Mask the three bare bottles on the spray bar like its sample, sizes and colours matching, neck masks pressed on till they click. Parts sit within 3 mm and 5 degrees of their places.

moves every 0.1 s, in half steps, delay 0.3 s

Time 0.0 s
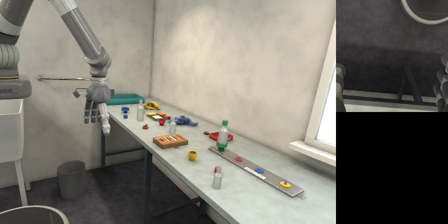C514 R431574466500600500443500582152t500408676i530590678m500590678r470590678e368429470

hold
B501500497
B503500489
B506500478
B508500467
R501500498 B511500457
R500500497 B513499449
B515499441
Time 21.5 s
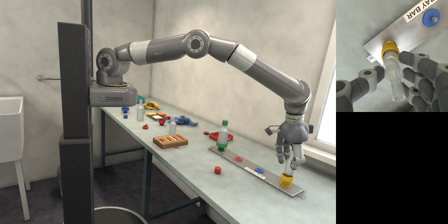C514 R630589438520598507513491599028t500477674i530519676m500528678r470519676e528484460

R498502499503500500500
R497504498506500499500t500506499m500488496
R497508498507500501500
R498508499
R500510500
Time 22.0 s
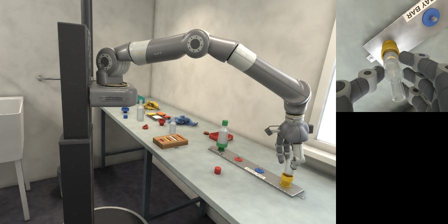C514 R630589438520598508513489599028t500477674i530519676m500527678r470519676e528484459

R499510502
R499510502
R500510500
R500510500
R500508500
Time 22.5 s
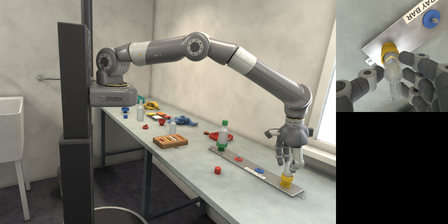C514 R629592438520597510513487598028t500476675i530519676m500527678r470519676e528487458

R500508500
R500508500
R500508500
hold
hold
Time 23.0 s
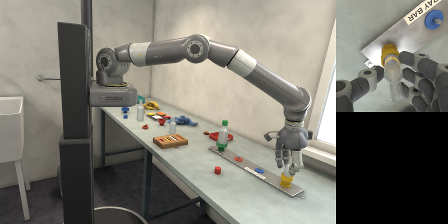C514 R629594438520597510513487598027t500476675i530519676m500527678r470519676e528488458

R500504500t500506499i500499500m500490498r500499500
R500502500t500502499m500496499
Rt500499500i500501500m500501500r500501500
Rt500498500i500503500m500502500r500503500
Rt500496500i500505500m500502500r500505500
R500498500t500495500i500505500m500503500r500505500
R500478500t500493501i500509501m500505500r500509501
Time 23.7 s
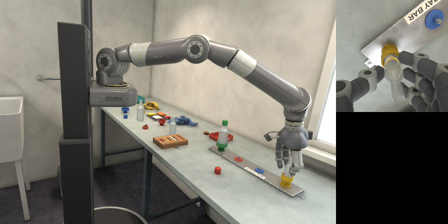C514 R629594438520597510513487598030t500476675i530519676m500529678r470519676e529489458

R496456502t500497501i500505502m500500499r500505502
R484432511m500497500
R469422524i500501501m500496500r500501501
R451432540
R434454553502498501500
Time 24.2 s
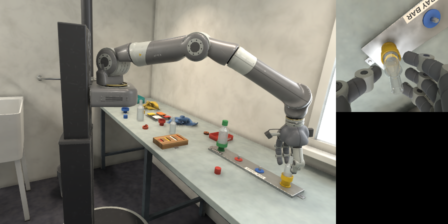C514 R629590438520597510513487598040t500470676i530527677m500533678r470527677e528485458

R421474563
R412486568500498503500t500499500e453410534
R406494572
R406500576500496503500
R405504573
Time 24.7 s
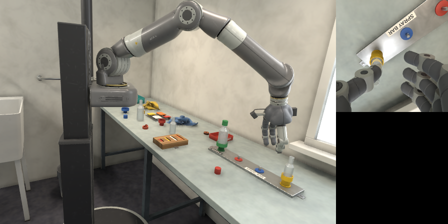C514 R614575450521597511512487598036t500470676i530528678m500529678r470528678e517457462

R406504572500498503500
R407502575
R407502577500496503500
R408504576
R412504578500496503500
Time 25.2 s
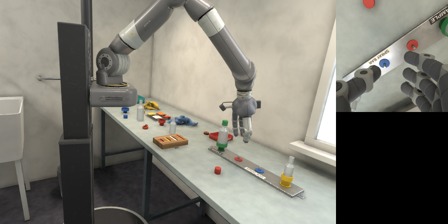C514 R588575470520597511510487599037t500469676i530528678m500529678r470528678e504438471

R415502581
R415502583499498502500
R418502586499496502500
R421502588
R425504591502496501500
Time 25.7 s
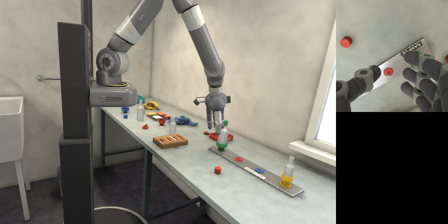C514 R563575492519598511507488599037t500469676i530528678m500529678r470528678e493427481

R428504593
R432502594500496503500
R436502595
R438504596e476496554
R440504600499496502500e478500548
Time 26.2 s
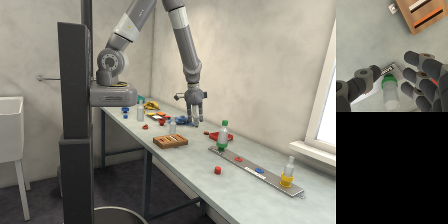C514 R541576517518598511505488599037t500469676i530528678m500529678r470528678e484421495

R443502603e479502550
R445502607502496501500e482504552
R449502605e483506555
R451502599502498501500e480508555
R451504599
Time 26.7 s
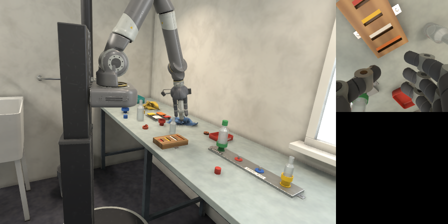C514 R524577544517598510501489599037t500469676i530528678m500529678r470528678e477421512

R450504603500496500500
R449502608499496502500
R449502608500496503500
R449502605
R448502606502498501500
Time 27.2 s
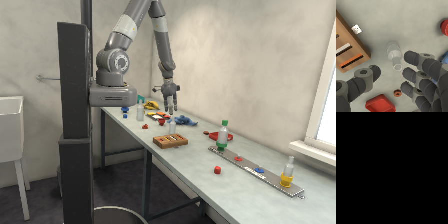C514 R510578573516598511498489599037t500469676i530528678m500529678r470528678e470423528

R448504606500496500500
R449504608
R451502606502496501500
R449502605
R449502605
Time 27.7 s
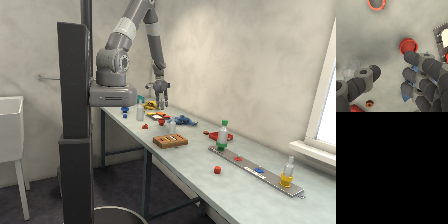C514 R496579603515598511496490599037t500469676i530528678m500529678r470528678e463429544

R448502606500496500500
R449502608
R449504608503496500500
R448504606
R448502606502498501500
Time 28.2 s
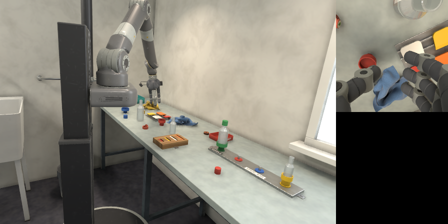C514 R481579633514598511493490599037t500469676i530528678m500529678r470528678e458440559

R452506604
R456514600503498500500
R456526593503496500500
R459540585
R466560573
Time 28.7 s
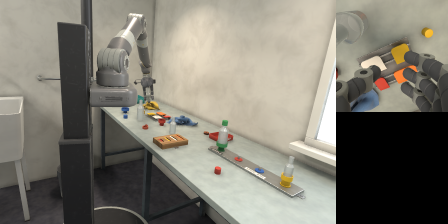C514 R467581663513599511491490599037t500469676i530528678m500529678r470528678e452457574

R476578554502498501500
R487576533
R496560515503498500500
R501536506
R502514501
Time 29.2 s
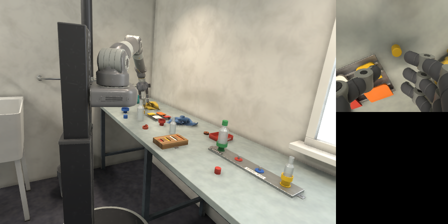C514 R456594685513599510490491599037t500469676i530528678m500529678r470528678e446486587

hold
R501498498
hold
hold
R500518503t500502500i500499500m500499500r500499500
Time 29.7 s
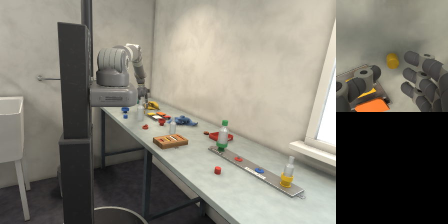C514 R456603687513599511489490599037t500469676i530528678m500529678r470528678e445495588

R499536504t500505498i500497499m500497499r500497499
R500544503t500507500i500492500m500493500r500492500
R503536502t500511500i500488500m500488500r500488500
R503522500t500507501i500494501m500493501r500494501
R503506500t500505499i500498499m500498499r500498499
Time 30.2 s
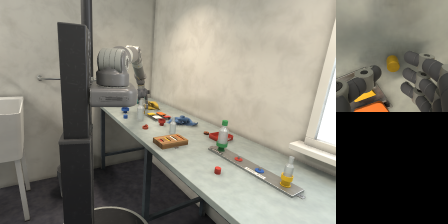C514 R456607687513599511489490599034t500470676i530527678m500528678r470527678e445499589

Rt500507497i500498498m500496498r500498498
Rt500511495i500496498m500493497r500496498
Rt500509496
Rt500510497i500496499m500490497r500496499
Rm500489497
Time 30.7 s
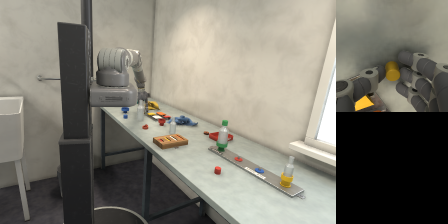C514 R456612687513599512489490599020t500479675i530518677m500522678r470518677e445504589

Rm500488497
R500496500i500498500r500498500
R500480500m500487496
R502458497m500486496
R511430489
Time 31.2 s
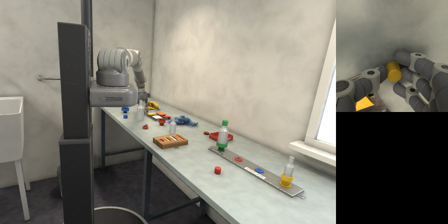C514 R456612687513599512489490599019t500482674i530513676m500524679r470513676e445504589

R521414476500502500500
R539416459
R554432443500504500500
R564450433
R568466426497502500500
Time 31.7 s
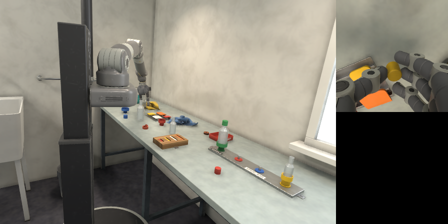C514 R461594682513598512489489599019t500482675i530512676m500523679r470512676e448482585

R572480424497502500500
R572488424499504502500
R573490422500504500500
R573490422498504499500
R573492422
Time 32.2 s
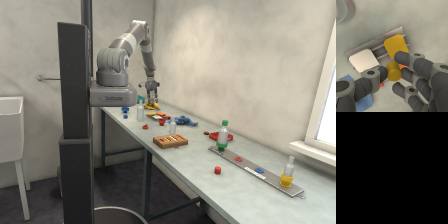C514 R478586664513598512492489599019t500482675i530512676m500523679r470512676e457463577

R574494424499502502500i500499500m500485495r500499500
R574492424500504500500
R573490422
R573492422498504499500
R573492422497504500500
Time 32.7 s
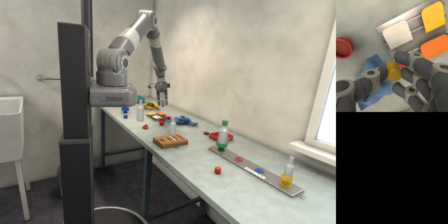C514 R501583641513598512495488599018t500481675i530512676m500523679r470512676e470448563

R573492422499504502500
R573492422500504500500
R574492421500504500500
R574492424500504500500
R574492424497504500500
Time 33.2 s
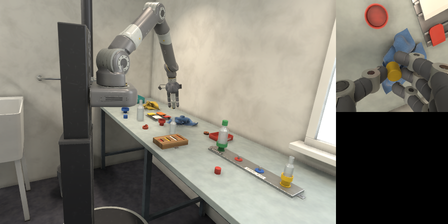C514 R519581621514598512498489599018t500481675i530511676m500523679r470511676e478443553

R573492422497504500500
R573492422500504500500
R573492422500504500500
R573492422500504500500
R573492425500504500500
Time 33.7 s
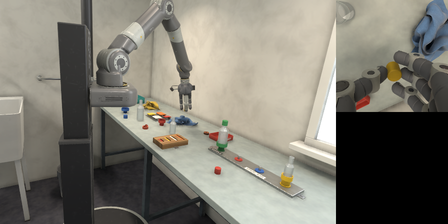C514 R540579599514598510502489599018t500481675i530511676m500523679r470511676e488439540

R573492422500504500500
R573492422500506500500e526502457
R573492422e525504458
R574492424501504498500
R573492422
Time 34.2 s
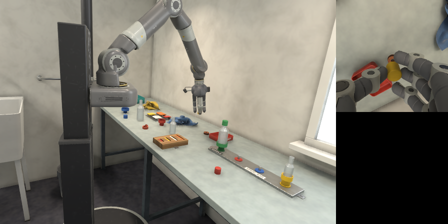C514 R562577576514598510506489599018t500481675i530511676m500523679r470511676e499438524

R571492418500504500500
R567492417500504500500
R565492416498504499500
R563492415498504499500
R561492415501504498500
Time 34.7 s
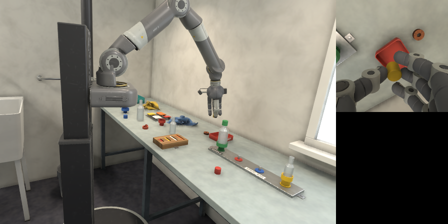C514 R580575556515598510509488599018t500481675i530511676m500523679r470511676e506440513

R559492411501504498500
R554492408500504500500t500508498m500484495
R551492408500504500500
R550492407500504500500
R546492404500504500500
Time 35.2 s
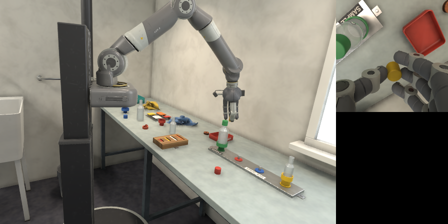C514 R597572531516598510513488598018t500481675i530511676m500523679r470511676e512444500

R543492402
R540492402498504499500t500510497i500499500r500499500
R536492401
R534492400501504498500
R531494398
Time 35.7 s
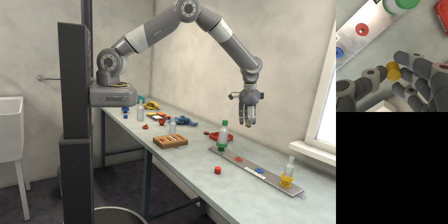C514 R610570504516598510516488598018t500480676i530511676m500522679r470511676e517449486

R528492398500502500500t500509497m500486495
R528492398500504500500t500508497i500501500r500501500
R528494398m500487496
R527496397498502499500t500507498m500486496
R527500397498502499500m500486495
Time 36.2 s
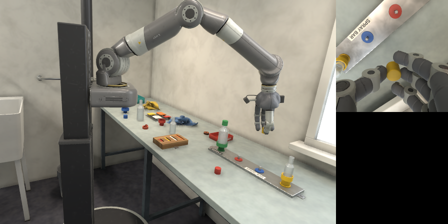C514 R619568476516598510519487597018t500481676i530510676m500523679r470510676e519456474

R527506400500502500500m500485495
R527518407500502500500
R524532417498502499500
R515540448
R506538476
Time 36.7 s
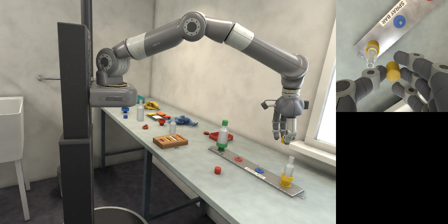C514 R627568448516598509521487597019t500480676i530511676m500522679r470511676e523468462

R502520494m500487495
Ri500501501m500487496r500501501
hold
R499500502
hold
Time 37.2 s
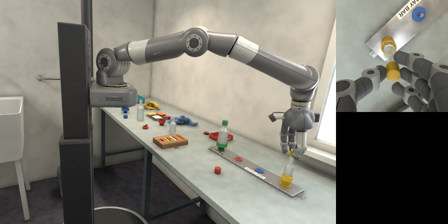C514 R630577438517598509522488597019t500480676i530511676m500522678r470511676e527482457

R498502503496502502500t500507498m500489497
R496504505492500504500t500506498
R499506504493500502500
R499508502
R498510499i500501500r500501500
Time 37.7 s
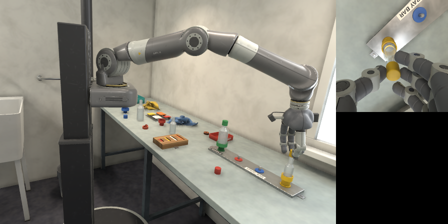C514 R629577438516599507522490597019t500480676i530512677m500522679r470512677e527481458

R500510500t500505498m500490497
R500510503
R499510502m500489496
R500510500t500507498i500499500m500488496r500499500
R500510500t500508497
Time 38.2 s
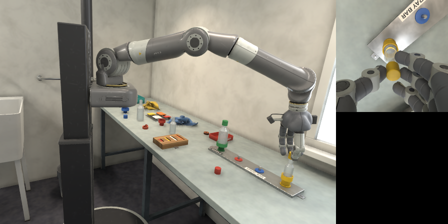C514 R629580439515599505522492597019t500480676i530513677m500522679r470513677e527482459

R500512500m500488496
R500512500t500509497i500499500r500499500
R500510500t500508497
R500508500
hold
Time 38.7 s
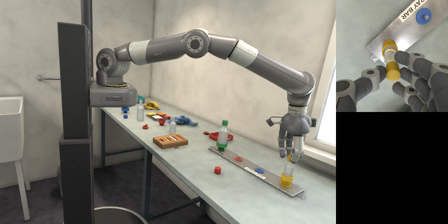C514 R629583439515599505522492597019t500480676i530512677m500522679r470512677e528483459

R500500500
hold
hold
hold
hold
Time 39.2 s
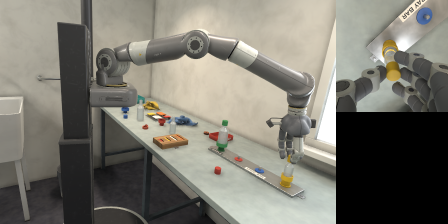C514 R629583438515599505522492597019t500480676i530512677m500522679r470512677e528484459

hold
Rt500506498m500489497
R500500500t500503499m500495499
R500498500t500499500m500501500
Rt500498500i500502500m500501500r500502500
Rt500497500i500504500m500502500r500504500
Rt500496500i500505500m500503500r500505500
R500496500t500492500i500512501m500508500r500512501
R500482500i500512501m500506499r500512501
R500468503i500510501m500501499r500510501
R504468521493500502500
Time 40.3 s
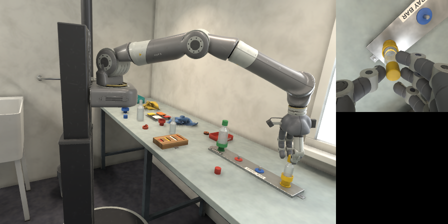C514 R629583438515599505522492597025t500477676i530515677m500525679r470515677e528484459

R509480537488502503500
R511498541489502501500
R508510532493500502500i500501500r500501500
R505514514
R502518507500500500500
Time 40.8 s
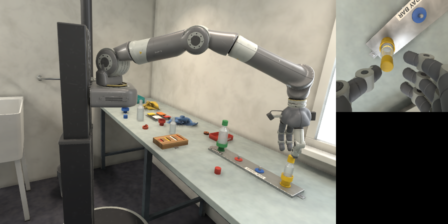C514 R631577444514599499523498597035t500470676i530527678m500529678r470527678e529479465

R499522504
R499528504
R500532503
R501534506
R501536506
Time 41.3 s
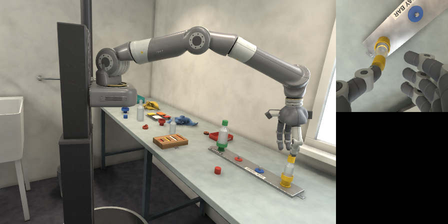C514 R631578446514599495523501597036t500469676i530528678m500528678r470528678e530480468

hold
hold
R501514506t500499501i500501500m500501500r500501500
R500490510t500495501i500505500m500505500r500505500
R493466532507498501500t500485501i500513500m500513500r500513500
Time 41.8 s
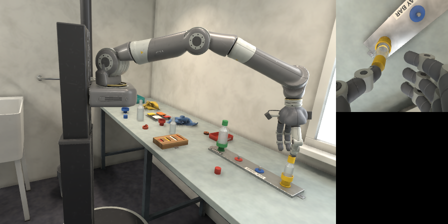C514 R631578446514599494523503597036t500469675i530528678m500528678r470528678e530481468

R483446558504494498500t500485500i500513500m500513500r500513500
R475454584503492500500t500490500
R473480600502490501500
R473498606500490503500
R472502605500490503500
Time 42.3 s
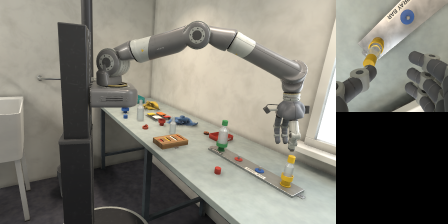C514 R629570456514599497520500598060t500457676i530540678m500540678r470540678e526469472

R470504604500488503500
R468508604500488503500
R466510603500488503500
R462508602500486503500
R456506600502486504500
